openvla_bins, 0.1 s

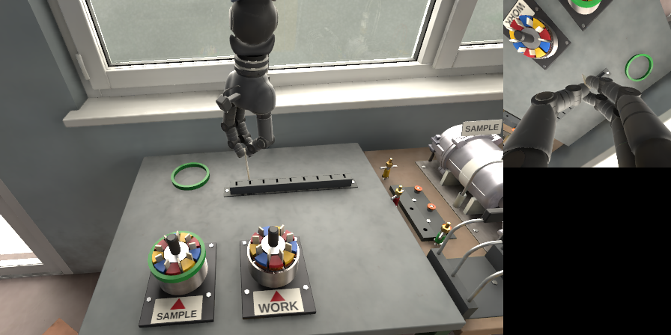R -9 -44 651, -4 74 67, -74 -47 47, 0, tips 0 -7 175, 15 7 178, -15 2 175. Base. Camera 593, -4 -77 -63

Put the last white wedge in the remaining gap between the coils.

137 140 112 130 126 128 0 128 128 128 128 128 128 128 128 128 128 128 128
